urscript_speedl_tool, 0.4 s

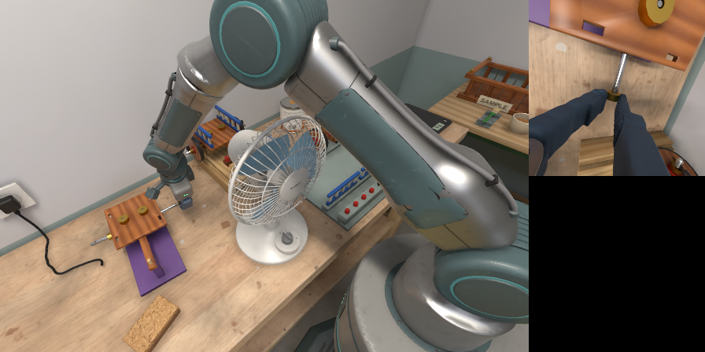R -271 590 515, -16 96 25, -52 -29 80, 17. Base. Camera 658, -3 70 71, 100 4 0

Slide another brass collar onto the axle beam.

speedl(in_tool([0.055, -0.001, 0.000, 0.00, 0.00, 0.00]), a=5)
rq_move(218)
set_base([0.000, 0.000, 0.000])
